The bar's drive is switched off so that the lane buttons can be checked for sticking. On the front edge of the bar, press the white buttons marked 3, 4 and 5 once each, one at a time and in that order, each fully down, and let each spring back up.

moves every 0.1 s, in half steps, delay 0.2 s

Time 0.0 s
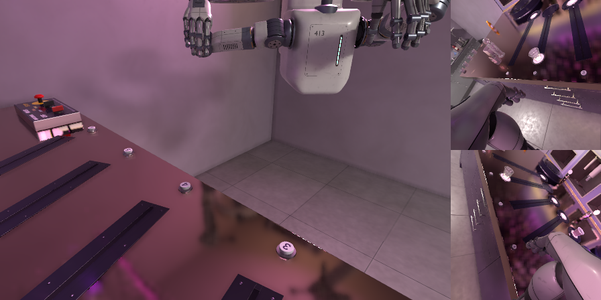C526 R490522460500600501499501400096t515488623i521606624m504606625r487607622l472604602e483522529 L585512400499600500501500600096t515512623i521394624m504394625r487393622l472396602e641493452

hold
Rt507504501i500503499m500501500
Rt537527501i501509496m500509499r500504499
Rt558557487i503525486m500522495r499513495l497504497
Rt551582467i505530479m500539482r497528485l494509493
Rt511588453i505530475m500536479r496531480l490516486
Rt486562463i503516485r496522484l491516485
Rt480532481i501505495r498509492l494508492
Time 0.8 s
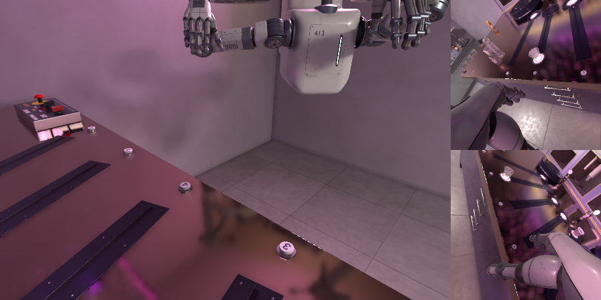C526 R490522460500600501499501400082t564524619i523621617m504622623r487615619l471605602e483522529 L585512400499600500501500600096t515512623i521394624m504394625r487393622l472396602e641493452

Rt489510495i499499501m501499500
Rt495495505i493475519m500477515r500488509l499499500
Rt492479512i491442527m500425517r502445520l502477512
Rt482465511i493422519m501400482r506408495l510439505
Rt471456500i497439506m502421455r507417461l515425476
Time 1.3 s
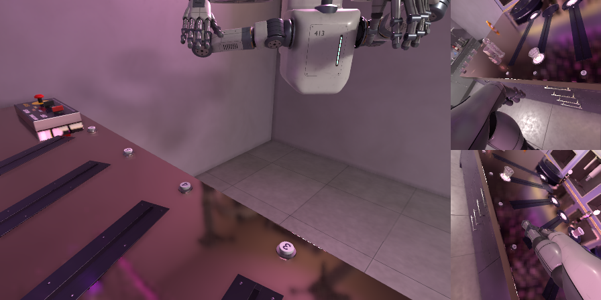C526 R490522460500600501499501400025t559600578i524634608m504646609r483640603l462617593e483522529 L585512400499600500501500600096t515512623i521394624m504394625r487393622l472396602e641493452

Rt472464493m502465455r504454448l512448456
Rt480475493i500489498
Rt492490497m501499494l503498487
Rt496497497i500497499m500500498r500499496l501500495
R500504500t498498499i501494498r500500498 L500504500
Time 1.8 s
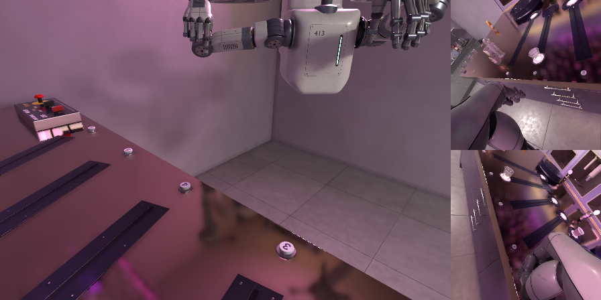C526 R490522460500600501499501400000t526548583i517555627m506543576r490541570l477538564e483522529 L585512400499600500501500600096t515512623i521394624m504394625r487393622l472396602e641493452

R500514500e500514500 L500514500e500514500
R500530500t499499500i500497499e499530498 L500530500e500530500
R500542500i500498500e500542500 L500542500e500542500
R500550500e501546504 L500548500e502546499
R500552500i500499500e502548506 L500552500e503548497
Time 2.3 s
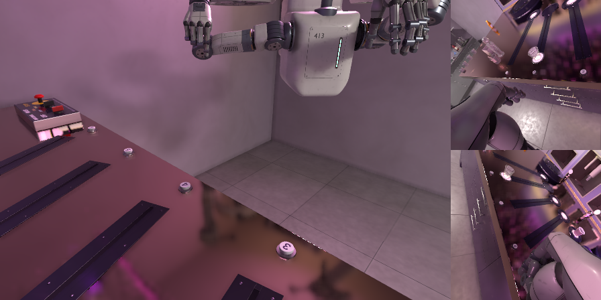C526 R490526460500600501499501400000t521544581i517548624m506543574r490540566l478538559e483525529 L585516400499600500501500600096t515512623i521394624m504394625r487393622l472396602e642497452

R500542500i500501500e500540503 L500542500e502540499
R500538500e500538500 L500538500e500538500
R500538500e500538500 L500538500e500538500
R500536500i500499500e499536498 L500536500e500536500
R500534500e499536498 L500536500e500536500
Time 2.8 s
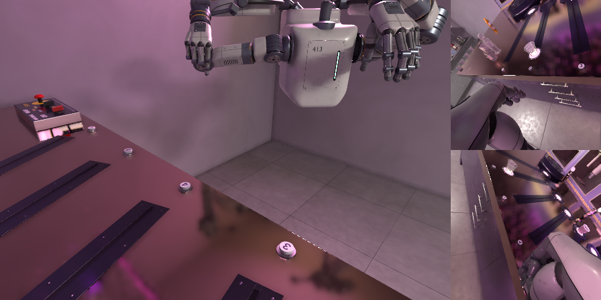C526 R490539460500600501499501400000t521544580i517547624m506543574r490540566l478538559e483537530 L585529400499600500501500600096t515512623i521394624m504394625r487393622l472396602e642509451

R500534500i500499500e499536498 L500534500e498536501
R500540500i500501500e500540500 L500540500e500540500
R500542500e500542500 L500540500e500540500
R500536500e499538498 L500536500e500538500
R500526500i500502501e498532494 L500526500e497532503
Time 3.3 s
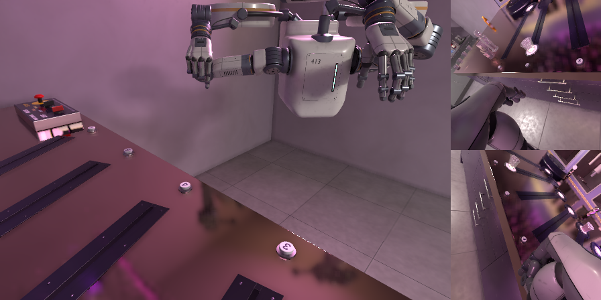C526 R490549460500600501499501400000t521544580i517547624m506543574r490540566l478538559e483548529 L585539400499600500501500600096t515512623i521394624m504394625r487393622l472396602e642519451

R500514500i500502501e498520494 L500514500e497518503
hold
hold
hold
hold
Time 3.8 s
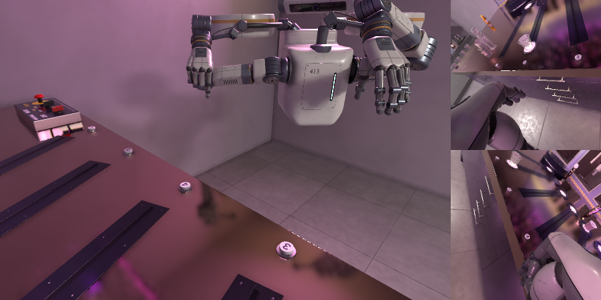C526 R490555460500600501499501400000t521544580i518548624m506543574r490540566l478538559e483555528 L585545400499600500501500600096t515512623i521394624m504394625r487393622l472396602e641525452

hold
hold
Re499510487
hold
Re500512484
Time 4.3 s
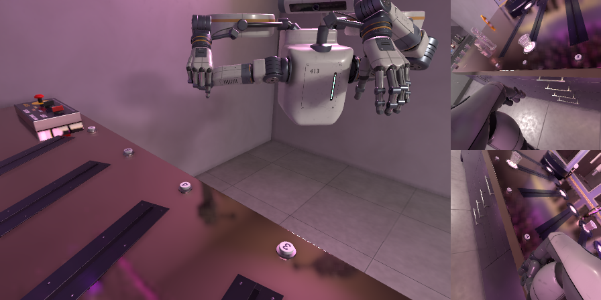C526 R490555460500600501499501400000t521544580i518548625m506543574r490540566l478538559e483554529 L585545400499600500501500600096t515512623i521394624m504394625r487393622l472396602e641525452

Re500514482
Re500512482
Re501512486
Re501512483
Re501512483
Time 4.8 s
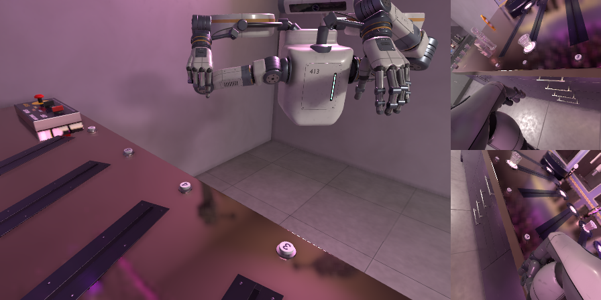C526 R490555460500600501499501400000t521544580i518548625m506543574r490540566l478538559e483558524 L585545400499600500501500600096t515512623i521394624m504394625r487393622l472396602e641526452

Re501510483
Re503514482
R505508493490502501500
R508520479474504501500
R515534457466504501500
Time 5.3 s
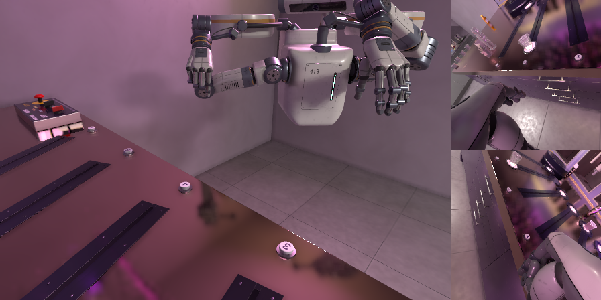C526 R490555460500600501499501400000t521544580i518548625m506543574r490540566l478538559e483561519 L585545400499600500501500600096t515512623i521394624m504394625r487393622l472396602e641525452

R524544433463504501500
R531548417462506502500
R533544410462506502500
R534538409464506502500
R536536407470504502500
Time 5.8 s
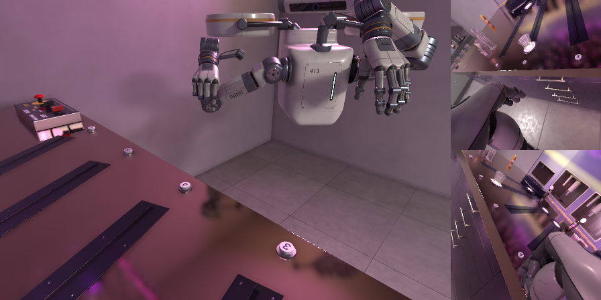C526 R495564444498596471495471404000t521544580i518548625m506543574r490540566l478538559e489578522 L585545400499600500501500600096t515512623i521394624m504394625r487393622l472396602e641525452

R537532403479502503500
R536528399
R535526397e484472434
R533524399e497480420
R532522400e517500413
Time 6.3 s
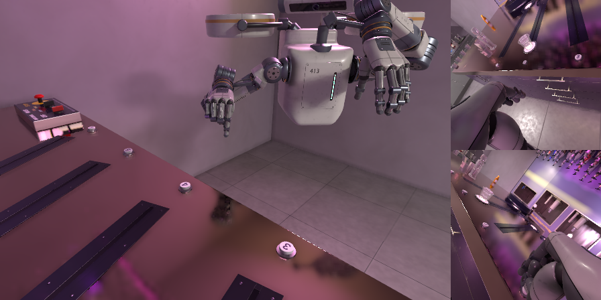C526 R505572418496587451493451413000t521544580i518548625m506543574r490540566l478538559e491581516 L585545400499600500501500600096t515512623i521394624m504394625r487393622l472396602e641525452

R532522400
R532522400
R533522399
R533522399
R533524399
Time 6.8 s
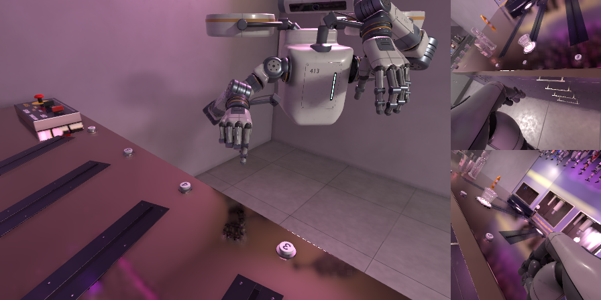C526 R514578390496587451494451413000t521544580i518548625m506543574r490540566l478538559e497581491 L585545400499600500501500600096t515512623i521394624m504394625r487393622l472396602e641525452

R535524400
R533526401
R530528407
R527530415
R521530430
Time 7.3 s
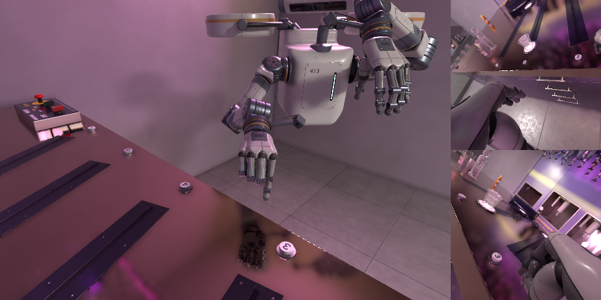C526 R524583362496587450494450413000t521544580i518548625m506543574r490540566l478538559e515579469 L585545400499600500501500600096t515512623i521394624m504394625r487393622l472396602e641525452

R514526453
R507520472
hold
R496504498
hold
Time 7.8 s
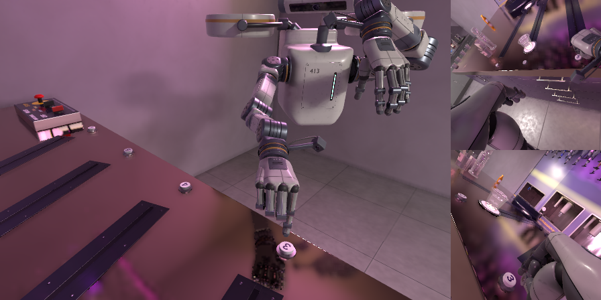C526 R530589346496587450494450414000t521544580i518548625m506543574r490540566l478538559e529570457 L585545400499600500501500600096t515512623i521394624m504394625r487393622l472396602e641525452

hold
R500504500
R502508499
R502512499
R502512499
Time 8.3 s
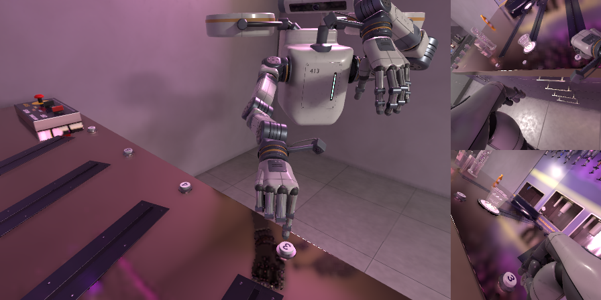C526 R530589345496586450493450414000t521544580i518548625m506543574r490540566l478538559e529570457 L585545400499600500501500600096t515512623i521394624m504394625r487393622l472396602e641526452

R502512499
R503510497
R502510499
R500510500
R500512500
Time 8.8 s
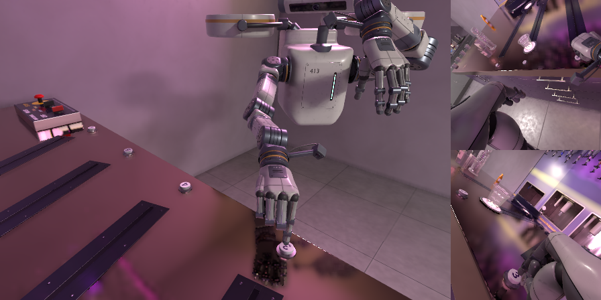C526 R530593344496586450493450414000t521544580i518548625m506543574r490540566l478538559e530570457 L585545400499600500501500600096t515512623i521394624m504394625r487393622l472396602e641526452

R500512500
R500512500
R500516500i499500500
R500516500
R498520501
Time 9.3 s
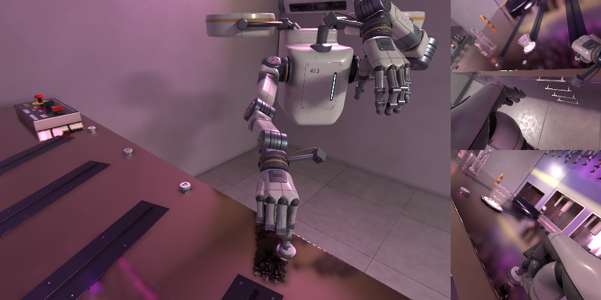C526 R531595344496586450493449414000t521544580i518548625m506543574r490540566l478538559e531571457 L585545400499600500501500600096t515512623i521394624m504394625r487393622l472396602e641525452

R498524501
R499502498
hold
hold
R500504500500500500500
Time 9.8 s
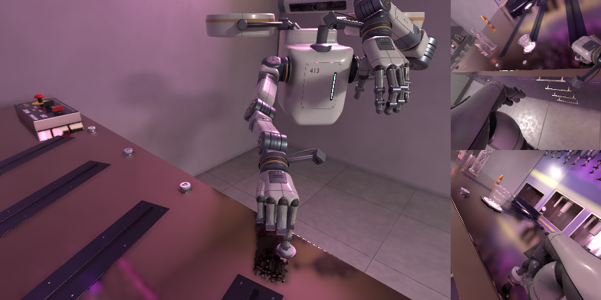C526 R531595344496586449493449414000t521544580i517548625m506543574r490540566l478538559e531571457 L585545400499600500501500600096t515512623i521394624m504394625r487393622l472396602e641526452

R500504500
hold
R498498501
R495482504
R485468513503502500500
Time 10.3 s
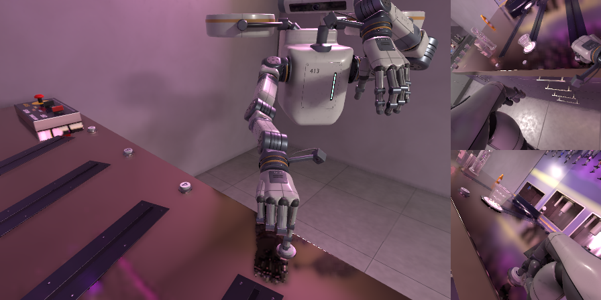C526 R531595344496586449493449414000t521544580i517548624m506543574r490540566l478538559e531571457 L585545400499600500501500600096t515512623i521394624m504394625r487393622l472396602e641526452

R464458535507506499500
R441460557509510498500
R428468569510512496500
R422476574511512498500
R421482577513512497500
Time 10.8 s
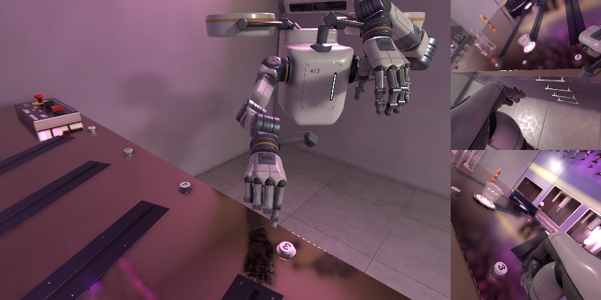C526 R523587352495588453489453412000t521544580i517548625m506543574r490540566l478538559e523574461 L585545400499600500501500600096t515512623i521394624m504394625r487393622l472396602e641526452

R420488579513514497500
R421494577511514498500
R421500577511512498500
R421504577512512495500
R421508577512512495500
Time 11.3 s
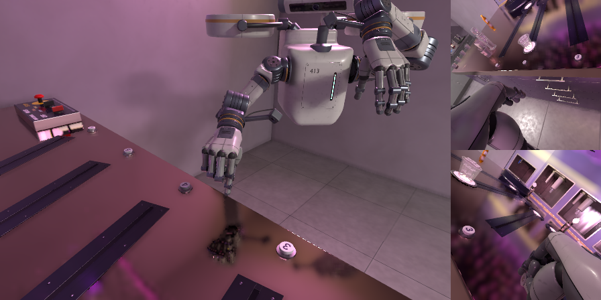C526 R502584373491593463477462410000t521544580i517548625m506543574r490540566l478538559e506577474 L585545400499600500501500600096t515512623i521394624m504394625r487393622l472396602e642526452

R423514576511512498500
R429520571511512498500
R446522553509510498500
R462522536507508499500e481490533
R482512516
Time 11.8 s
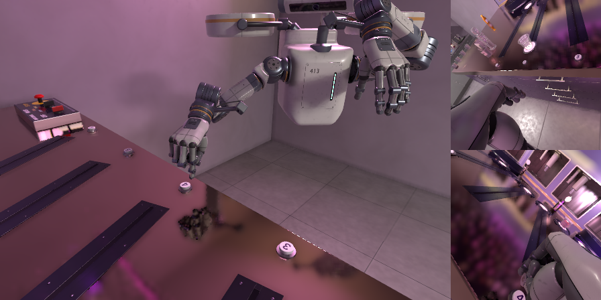C526 R481587394491596474466473410000t521544580i517548625m506543574r490540566l478538559e494576491 L585545400499600500501500600096t515512623i521394624m504394625r487393622l472396602e642526452

R494504505
hold
hold
hold
R503504500
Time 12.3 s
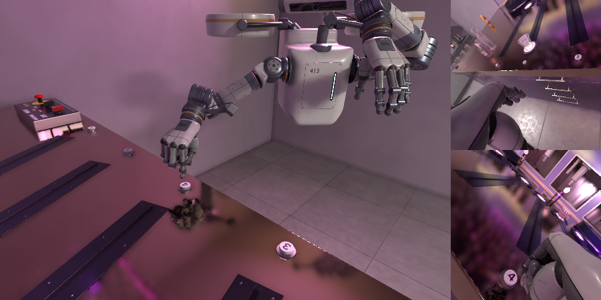C526 R476590399491597477463476411000t521544580i517548625m506543574r490540566l478538559e492575495 L585545400499600500501500600096t515512623i521394624m504394625r487393622l472396602e642525452

R506508500
R507510499
R507510499
R506512500
R503512500
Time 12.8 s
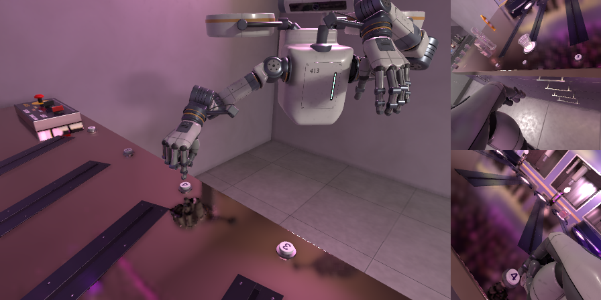C526 R477592399490597477463475411000t521544580i517548625m506543574r490540566l478538559e492575496 L585545400499600500501500600096t515512623i521394624m504394625r487393622l472396602e642525452

R500510500
R500512500
R500512500
R500512500
R500512500
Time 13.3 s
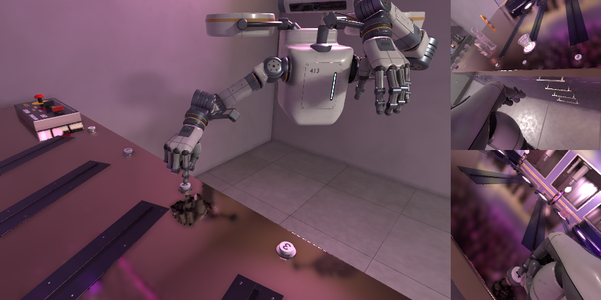C526 R478595399490597477463476411000t521544580i517548625m506543574r490540566l478538559e493577496 L585545400499600500501500600096t515512623i521394624m504394625r487393622l472396602e642525452

R500514500
R500516500
R501522502
R500502500502500499500
hold
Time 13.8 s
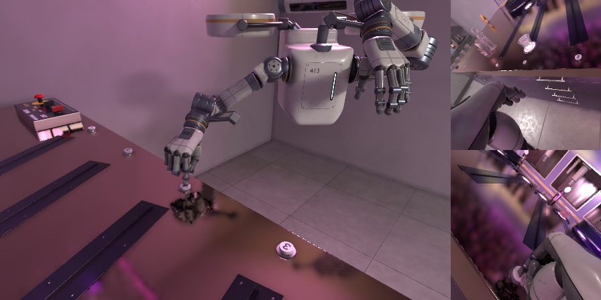C526 R478596399490597476463475411000t521544580i517548624m506543574r490540566l478538559e493577497 L585545400499600500501500600096t515512623i521394624m504394625r487393622l472396602e642525452

hold
Ri500501500
hold
hold
R498486504503500500500i500502501
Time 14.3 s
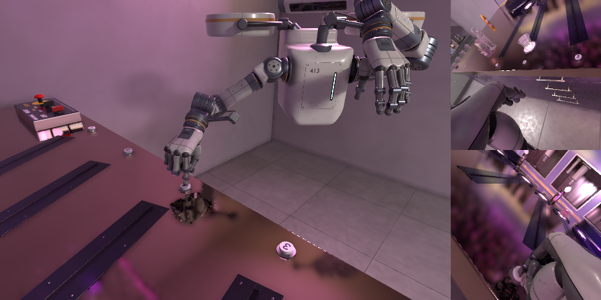C526 R478596399491597477462475411000t521544580i517548624m506543574r490540566l478538559e493577497 L585545400499600500501500600096t515512623i521394624m504394625r487393622l472396602e642525452

R492466509
R468456531500506500500
R443458556500512500500i500501500
R430468572500514500500
R427476575500516500500
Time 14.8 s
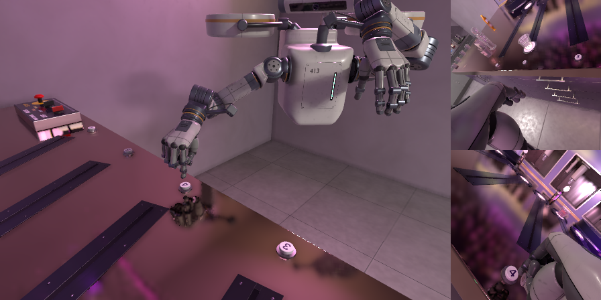C526 R475590402490597478461476411000t521544580i517548625m506543574r490540566l478538559e491574498 L585545400499600500501500600096t515512623i521394624m504394625r487393622l472396602e641525452

R426484576500516500500i499502501
R424490577500516500500i499502501
R421496580501516502500
R421502580503516500500
R421506580503518500500
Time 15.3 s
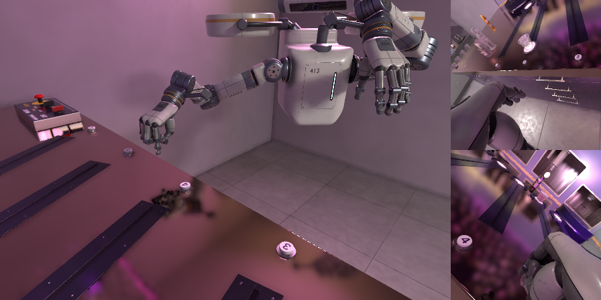C526 R455584423487597479448475418000t521544580i517548624m506543574r490540566l478538559e487572514 L585545400499600500501500600096t515512623i521394624m504394625r487393622l472396602e642525452

R423512579501518502500
R423518579501518502500
R427524575502516499500
R441528560502514499500
R459526541501510502500
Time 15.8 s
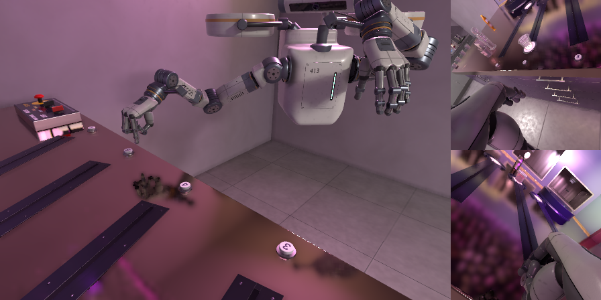C526 R433586445484597481436475427000t521544580i517547624m506543574r490540566l478538559e489577520 L585545400499600500501500600096t515512623i521394624m504394625r487393622l472396602e642525452

R479516521
hold
hold
hold
hold
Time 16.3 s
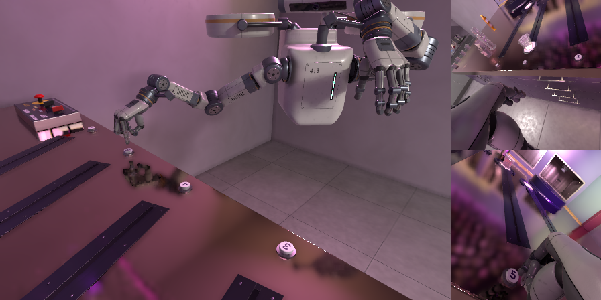C526 R424591455483597483431476432000t521544580i517547624m506543574r490540566l478538559e491579522 L585545400499600500501500600096t515512623i521394624m504394625r487393622l472396602e642525452

hold
R500504497
R502508496
R502512496
R502512496
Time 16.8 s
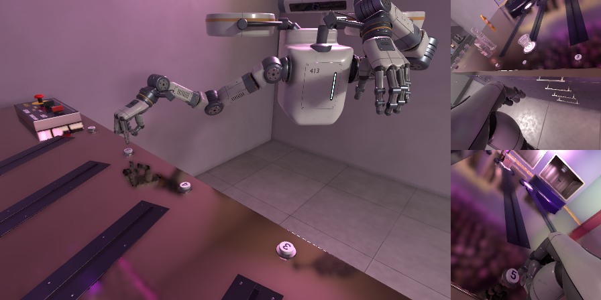C526 R424591454483597483431476432000t521544580i517547624m506543574r490540566l478538559e491579522 L585545400499600500501500600096t515512623i521394624m504394625r487393622l472396602e642525452

R500510497
R499510498
R500512500
R500512500
R500512500
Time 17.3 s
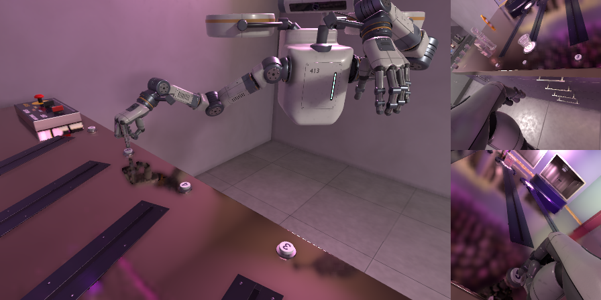C526 R424594453483597483431476432000t521544580i517547624m506543574r490540566l478538559e491580522 L585545400499600500501500600096t515512623i521394624m504394625r487393622l472396602e642525452

R500512500
R500514500
R500516500
R501520502
R500502500500500500500i500502501
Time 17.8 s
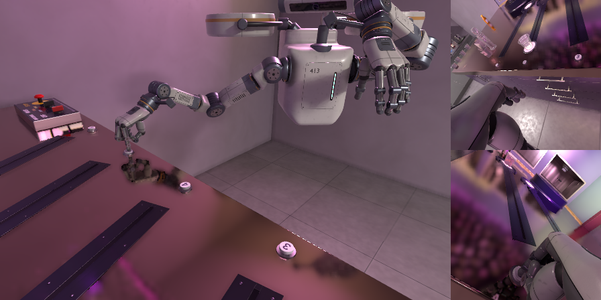C526 R424596453482597483431475432000t521544580i517547624m506543574r490540566l478538559e492582522 L585545400499600500501500600096t515512623i521394624m504394625r487393622l472396602e642525452

R500502500502500499500
Ri500502501
hold
hold
Ri499502501
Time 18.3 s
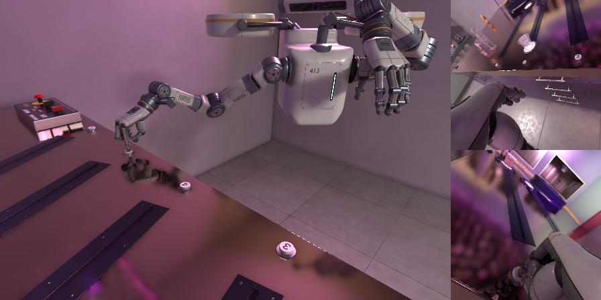C526 R424596453482597482431475432000t521544580i518547624m506543574r490540566l478538559e492582522 L585545400499600500501500600096t515512623i521394624m504394625r487393622l472396602e642526452

R500500500502500499500
R501480502
R504454502
R515426505
R526408512i500499500
